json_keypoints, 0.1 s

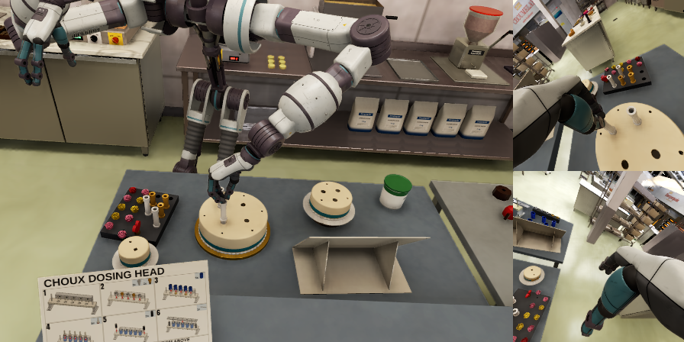R 678 -148 554, 0 0 -100, 100 0 0, 119, tips 21 -14 152, 30 130 154, 6 130 155. L 591 343 204, 0 0 -100, -57 82 0, 0, tips 22 -49 154, 30 -65 155, 6 -66 155. Base. Camera 1443 704 1021, -76 -23 -61, -35 93 8
{"right": {"points": [677.7, -148.2, 673.7, 608.2, -147.7, 553.8, 747.2, -147.8, 553.7], "thumb": [21.3, -13.6, 151.9], "index": [30.0, 129.6, 153.6], "middle": [5.7, 130.3, 154.5]}, "left": {"points": [591.1, 343.1, 324.5, 584.9, 351.5, 204.5, 596.4, 335.1, 204.4], "thumb": [21.7, -48.7, 153.8], "index": [30.0, -65.4, 155.2], "middle": [5.8, -66.1, 154.9]}, "base": [0.0, 0.0, 0.000]}

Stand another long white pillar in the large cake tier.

{"right": {"points": [677.8, -147.9, 673.5, 608.3, -147.5, 553.5, 747.3, -147.6, 553.5]}, "left": {"points": [591.5, 344.0, 317.4, 585.3, 352.4, 197.5, 596.8, 336.0, 197.4], "thumb": [23.7, -67.7, 146.8], "index": [29.0, -53.4, 150.2], "middle": [5.8, -60.1, 151.9]}}
